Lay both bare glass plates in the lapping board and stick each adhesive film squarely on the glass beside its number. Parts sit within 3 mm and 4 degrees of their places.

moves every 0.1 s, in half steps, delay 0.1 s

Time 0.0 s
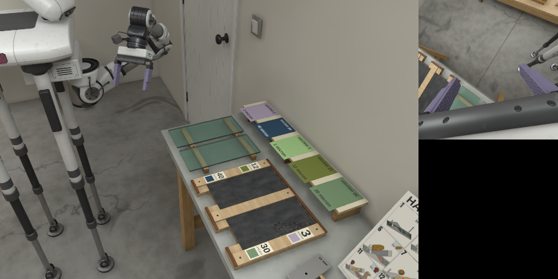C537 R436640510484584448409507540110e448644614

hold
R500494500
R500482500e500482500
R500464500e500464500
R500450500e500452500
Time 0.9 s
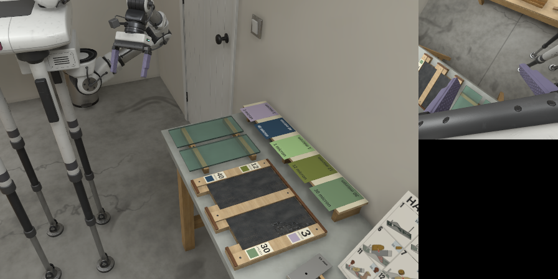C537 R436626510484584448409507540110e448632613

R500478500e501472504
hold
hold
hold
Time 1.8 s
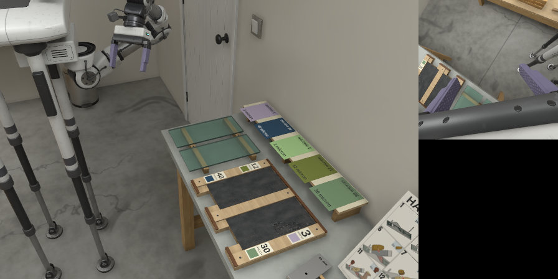C537 R436623509484584448409507540110e448626614

B497490501
B497486501
B496483501
B495481502
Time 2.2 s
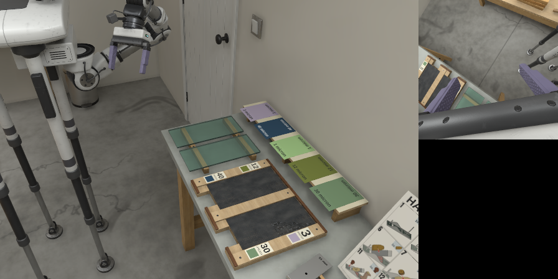C537 R437623505484584448408507539110e448626610

B494478502
B493475503
B492471503
B492469503
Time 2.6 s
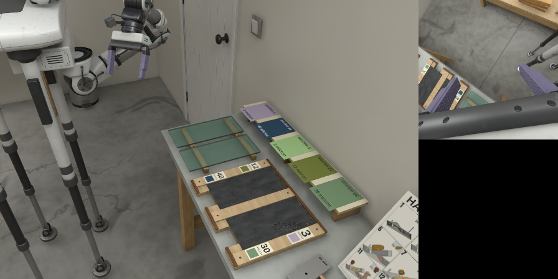C537 R437623496484584448408507539110e448626602

B491467503
B491465503
B490462504
B490460504
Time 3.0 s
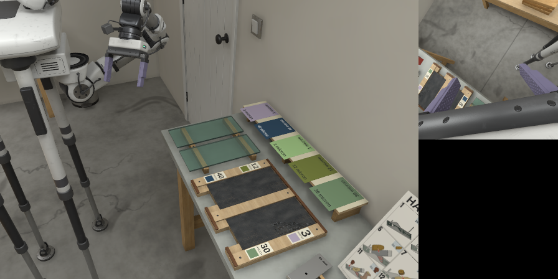C537 R438623483485584447408507538110e448626589

B489458504
B489457504
B488456504
B488454504
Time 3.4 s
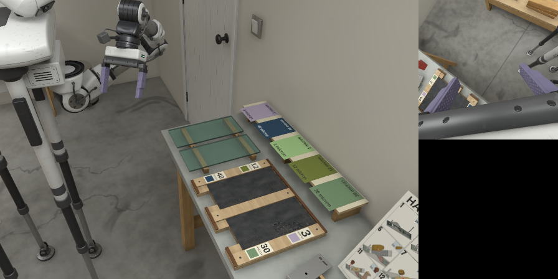C537 R440623466486584447407507537110e448626573

B488453504
B488453505
B488453505
B487453505
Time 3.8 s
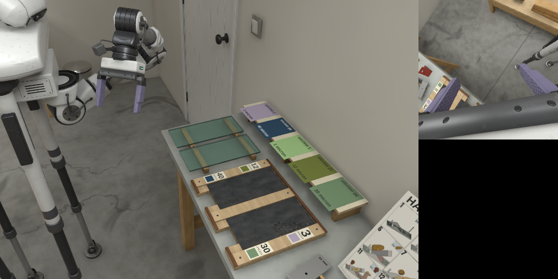C537 R442623447486584447407507536110e449626554

B487452504
B487453504
B488453504
B488454505
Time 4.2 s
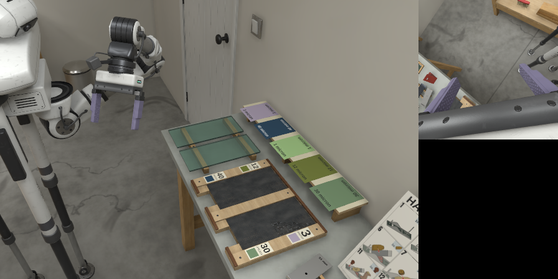C537 R444623429487584447406507535110e449626536

B489455504
B489457504
B489458504
B489459504
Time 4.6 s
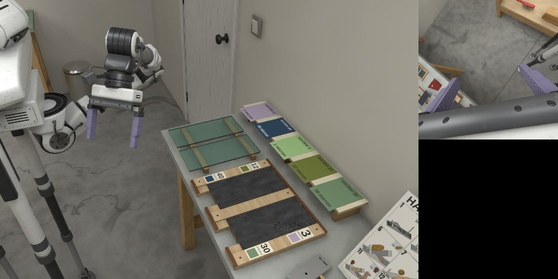C537 R446623411488584447406507533110e450626518

B490461504
B490464503
B491466503
B492468503
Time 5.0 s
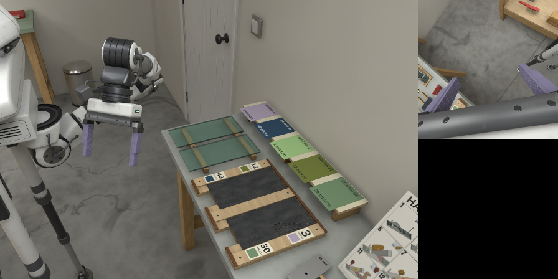C537 R448623396488584447406507532110e451626503

B492470503
B493473503
B494477502
B495480502
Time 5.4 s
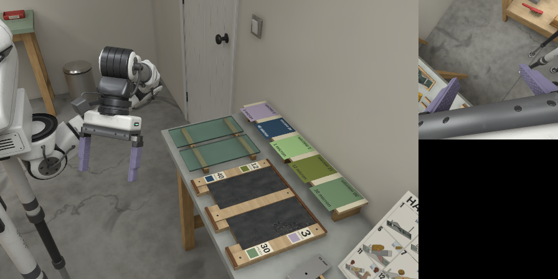C537 R450623385489584447405507532110e452626491

B495482502
B496485502
B497489501
B498492500
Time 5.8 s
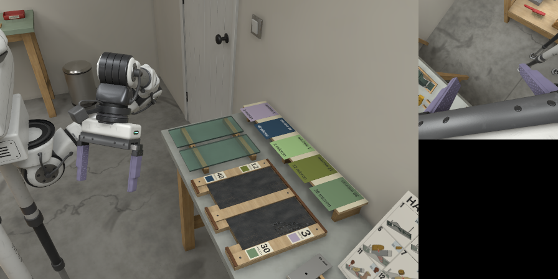C537 R451623378489584447405507531110e453626484

hold
hold
hold
R501502504497496508460
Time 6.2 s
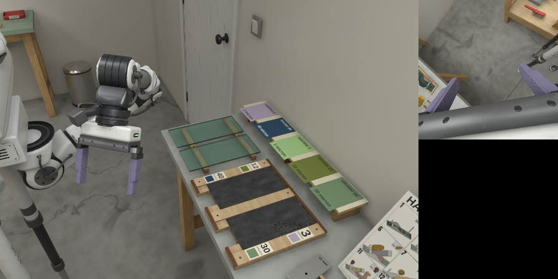C537 R451623377489584447405507531110e453626482

R505508505493494519460
R508512511488490530460
R509514517485486538500
R512516525483480549460
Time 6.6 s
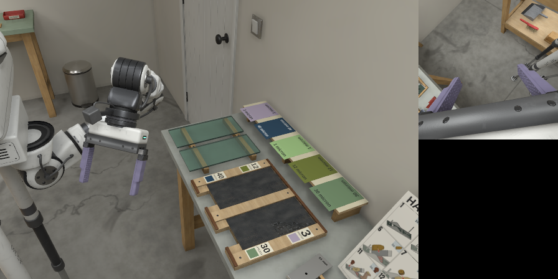C537 R452624378479578441404494526096e454632484

R517518532480476557460
R522516539481470561460
R525512545483468561460
R528510551483466561460
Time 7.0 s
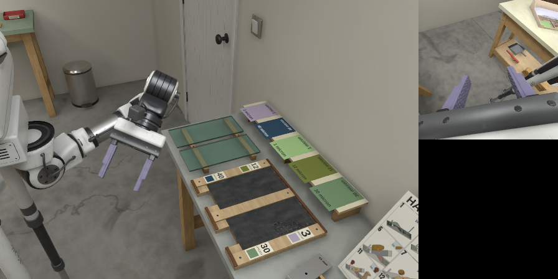C537 R456628385464557426410458511060e450648493

R530508556482462559465
R532504564484458555500
R534504568485456553500
R535506574485454551500
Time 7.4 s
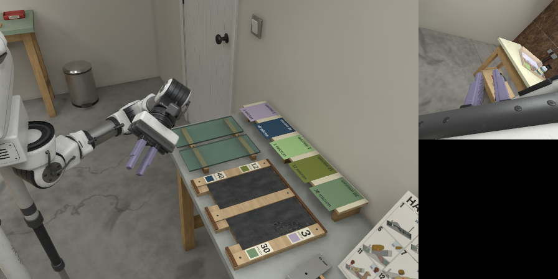C537 R462629398469532410434425496018e438664505

R536508582483452549500
R536514592482450545500
R536524598482448543500
R537538604484448541500
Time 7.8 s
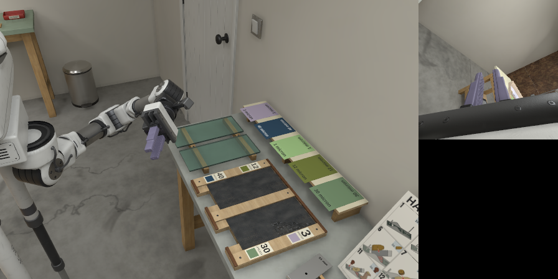C537 R470632415495513401466406489018e416676515

R536548610485450538500
R532556613489452534500
R532562611490454530500
R532564611494450527500e390506494
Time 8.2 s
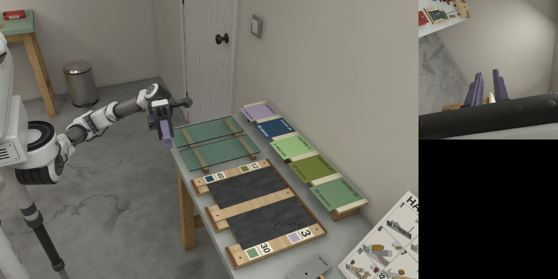C537 R477642438528506404496400493018e389684518

R535560614496446527500e392486493
R533546614498440527500
R528534613498436525500
R518528611499432520500
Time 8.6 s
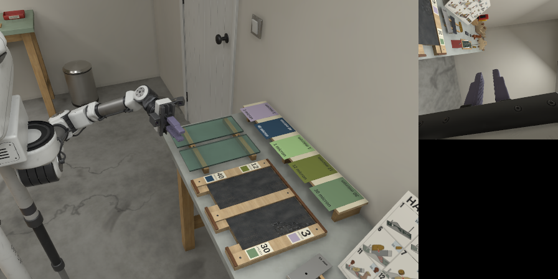C537 R484653462562510422516401500018e367683516

R508530610501430518500
R494542610502430514500
R482558612503432510500
R469572610505438505500
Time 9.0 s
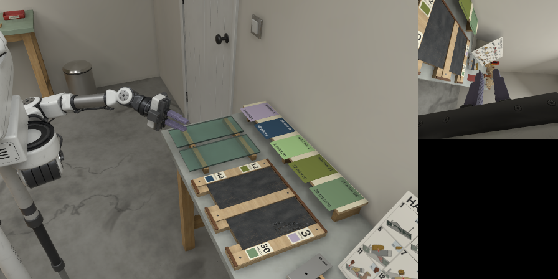C537 R484661485590519460525404510018e345667512

R462580602506446501500
R457584593508454497500
R454588587509458495500
R449592582511462494500
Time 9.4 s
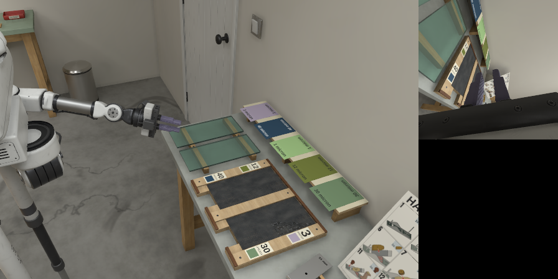C537 R476678506598520496520403515018e331649503

R447594578513466492500e484514488
R448594574513468490500
R448594570513472490500
R451590564513476490500e474600475
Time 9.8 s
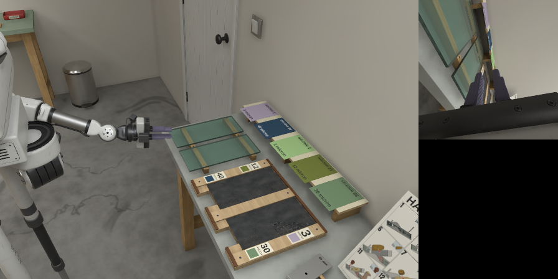C537 R465697521597512521511401509018e326652500

R453582555512480488500e487578482
R462568544511484490500e499542494
R469554535507486493500e506530499
R479536525505490495500e502520500
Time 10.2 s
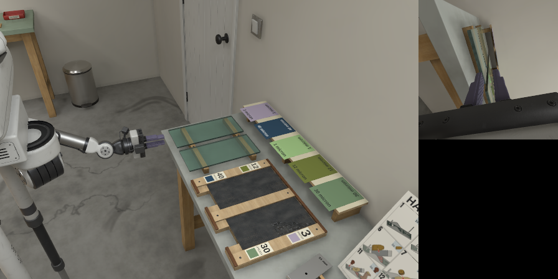C537 R456713532594503535502400502018e323668496

R488522514e504520497
R495510507502498498500e500510498
hold
hold
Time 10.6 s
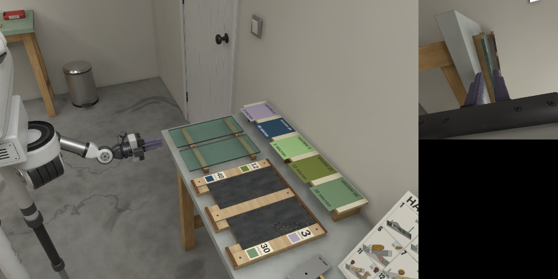C537 R454717535592500538500400500018e323671496

hold
hold
R515500506
R532500512500498500500
R542502514502498500500
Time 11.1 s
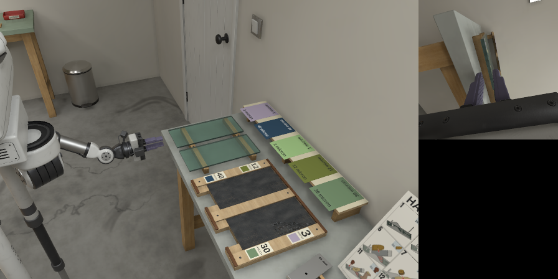C537 R456717536592500538500400500018e324672497

R543502516
R543502516
R545500518
R545500520
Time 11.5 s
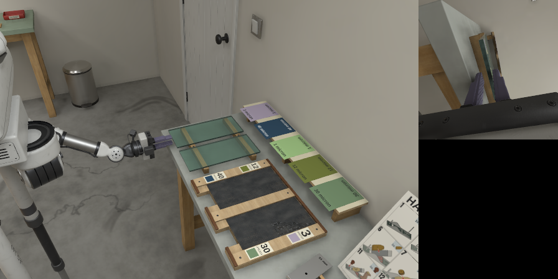C537 R465718539592499539500400499018e331676501

R543500518500498502500
R539500517
R530500514
R519500507
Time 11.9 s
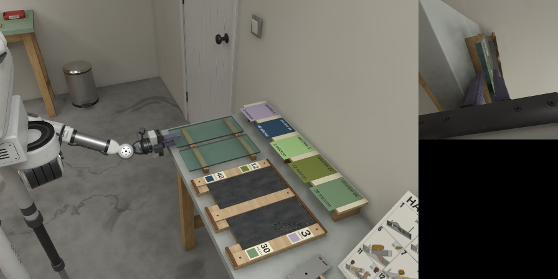C537 R473718543592500539500400498018e338678506

R507500503
hold
R498500500500500500482
hold
R500500500
hold
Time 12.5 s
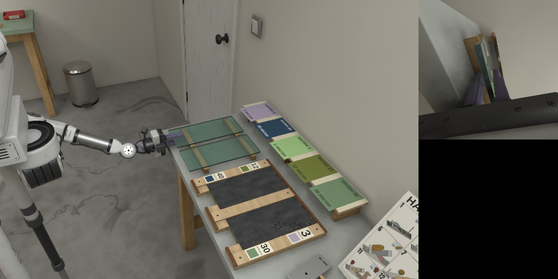C537 R475718543592500540500400499018e340679507

hold
hold
hold
hold
hold
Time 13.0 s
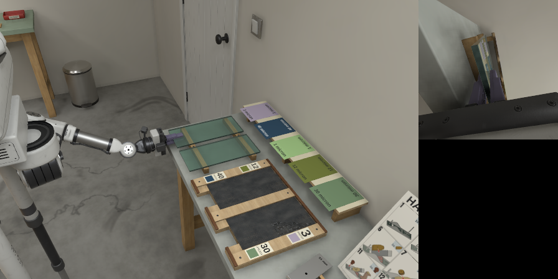C537 R475717543592500540501400499008e340678507

hold
R500500500
R498494498502500498500
R497484496
R499474492501500496500
R501464482
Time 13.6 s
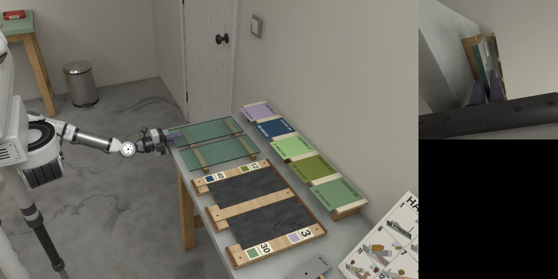C537 R475716543592501540502400499008e340678507

R508464471
R515468453e509498505
R525478438e517508508
R533486418e526518510
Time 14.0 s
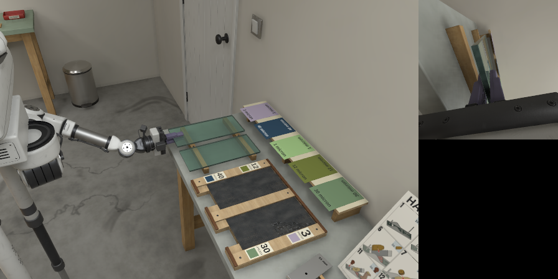C537 R476711536591501541502400499008e340672508

R535492410e534530511
R540494399e544536514
R542494397e550544513
R541494395e556552510
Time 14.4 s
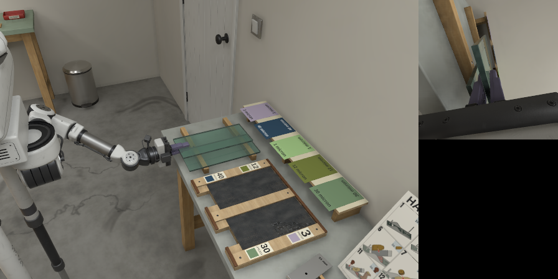C537 R484711517591501541502400499008e348674512

R542496397503504492500e562558507
R541496395505504489500e569562504
R541494395e577566499
R539494395
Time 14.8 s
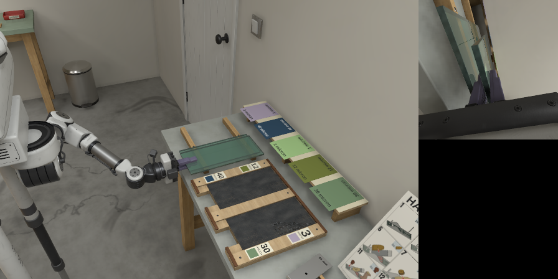C537 R492711495592499540499400498008e361684515

R540496397
R540498401
R537498408
R533502418e579550472
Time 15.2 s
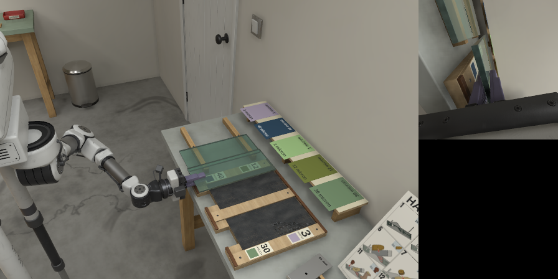C537 R501711475592499540500400498008e378698512

R526506432
R519510451503502495500
R512512470504500497500
R506508483
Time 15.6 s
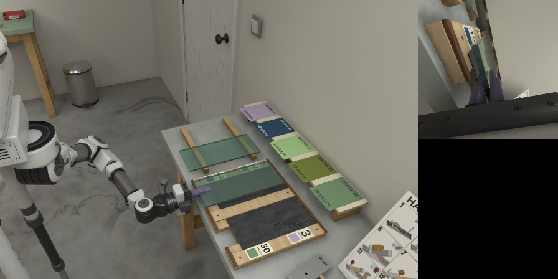C537 R506714462592500539500400498008e392707507

R503504492
R500498498503500493500
hold
R500494500503498493500
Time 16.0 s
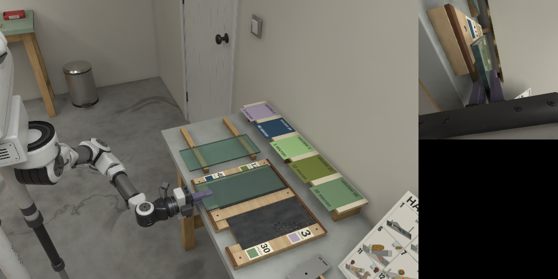C537 R506716460592500540501400498008e394709506

R500494500
hold
hold
hold
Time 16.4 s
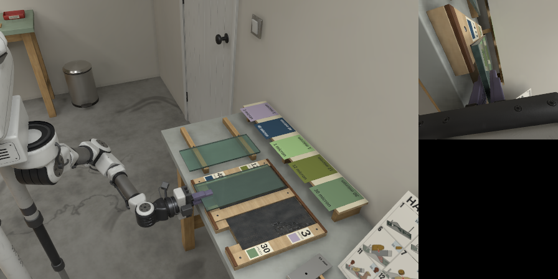C537 R506716460591500540501400498008e394709505

hold
R500492500
R500490500
hold
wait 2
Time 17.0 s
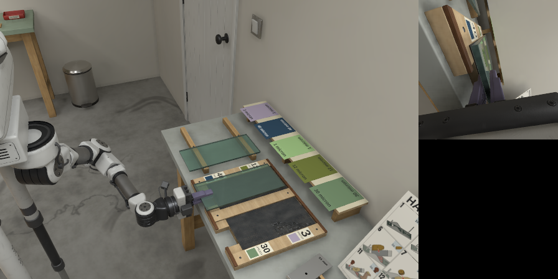C537 R506715460591500540501400498008e394709505

R500494498
R499494496503500495500
R499496496
R500496500503500495500
R500498500
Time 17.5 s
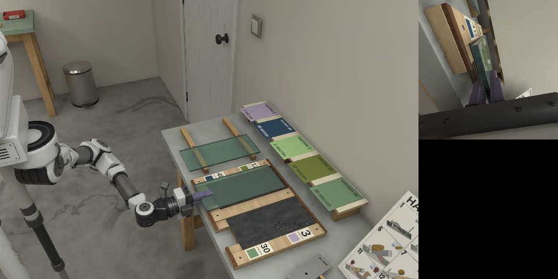C537 R506715460592501540502400497008e395709505

R500496500503500495500
hold
R500494500
R500496498503502493500
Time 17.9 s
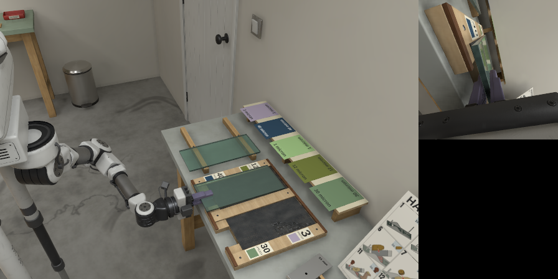C537 R506716460592502540503400497008e395709505

hold
R500496500501502492500
R500498500
R500498500499500492500
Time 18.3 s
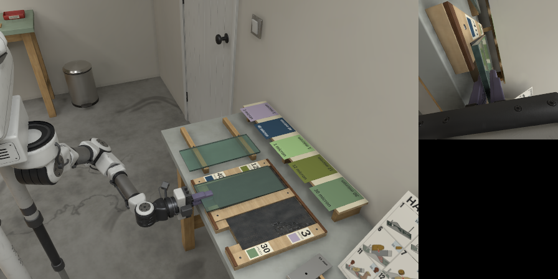C537 R506716460592501539502400497008e394708506

R500498500499500492500
R500498500
R498498500
R498498500
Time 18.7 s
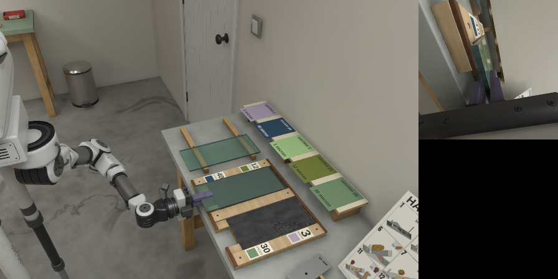C537 R506717460592501539501400499008e394709505

R500500500500498500510
R500500500500498500507
hold
hold
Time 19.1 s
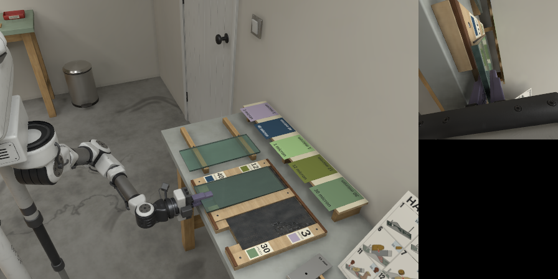C537 R506717459592501540501400499008e394710505

hold
hold
hold
hold
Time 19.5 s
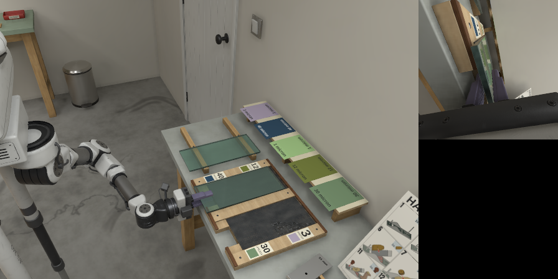C537 R506717460592501540501400499015e394710505

hold
R493500497
R487500494
R483500492
R485500494
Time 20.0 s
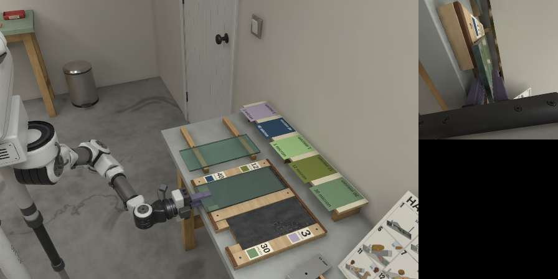C537 R504717459592501540501400499015e393710505

hold
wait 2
R500500500500500500485
hold
hold
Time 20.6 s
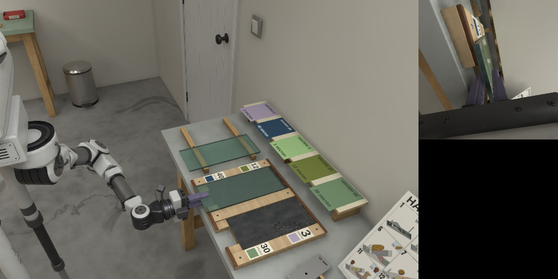C537 R503717458592501540501400499015e392710505

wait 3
R500498500
R504498501
R508498503
R511498505
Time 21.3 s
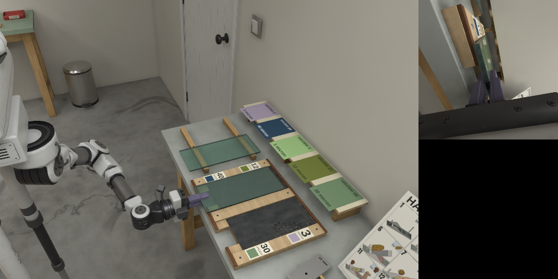C537 R503717458592501540501400499008e392710505

R513496506500500500500
R515498506
R513498504
R506502501
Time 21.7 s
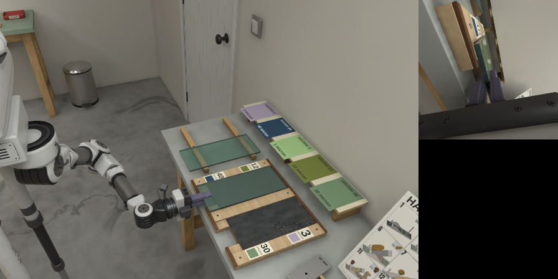C537 R506717459592501540502400499008e394710505

R500502500502500498500
R500504500
R500502500
hold
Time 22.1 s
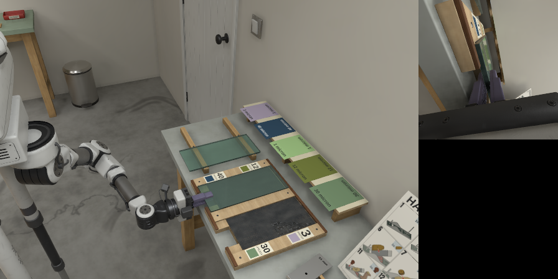C537 R506718460592500540500400499008e394710505

R500500500
hold
hold
hold
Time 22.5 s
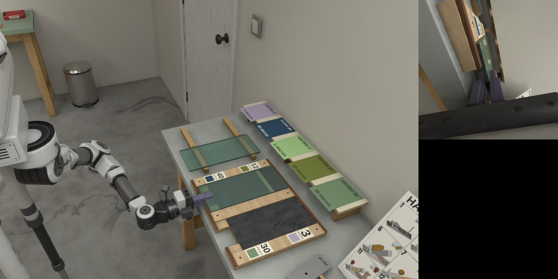C537 R506718460592500540500400499008e394710504

hold
hold
R500502500
hold
hold
R500502500500500500510
R500502500500500500506
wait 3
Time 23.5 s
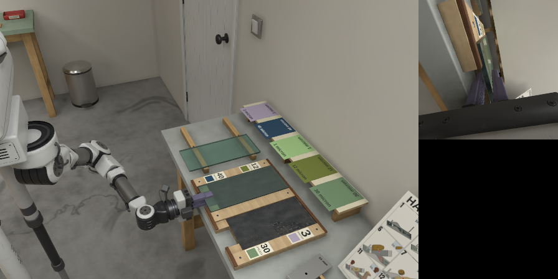C537 R506718460592499540500400499017e394710504

hold
R491498495
R474498490
R461498483500500500504
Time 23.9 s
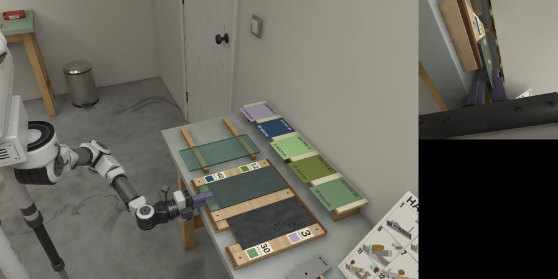C537 R506718459592500540500400499014e394710504

R455498480
R448498491
R441498511
R443496541
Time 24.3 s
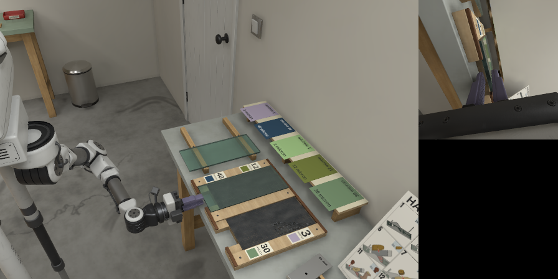C537 R497718456592500540500400499014e389710505

R451498570
R459498591
R462498599
R462498599500502500500
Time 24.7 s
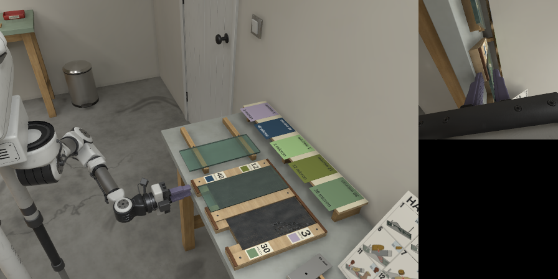C537 R486718469592499540500400499018e374697512

R461498597e425410513
R463498594e434418505
R466500588e443428500
R472500573
